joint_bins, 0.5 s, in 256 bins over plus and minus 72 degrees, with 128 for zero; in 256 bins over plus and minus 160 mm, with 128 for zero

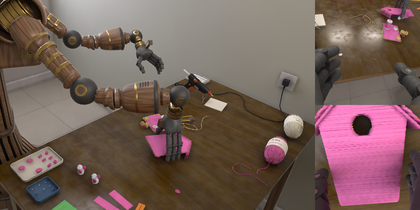R joints 36 41 55 35 -103 68, 545 -597 43, -8 8 -99, 0 -100 -8, 126, tips 0 -76 145, 23 74 147, 0 74 147, -23 74 147. L joints 41 -14 55 50 -81 19, 682 -110 126, 9 -88 -47, -98 -15 9, 90, tips 0 54 145, 23 -53 147, 0 -53 147, -23 -53 147. Torso joints 700. Camera 69 -1421 814, 39 76 -53, 91 -40 9

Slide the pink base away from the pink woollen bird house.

130 130 131 129 123 129 255 128 128 128 128 128 128 128 128 128 128 128 128 128 128 128 128 128 128 183 128 128 128 128 128 128 128 128 128 128 128 128 128
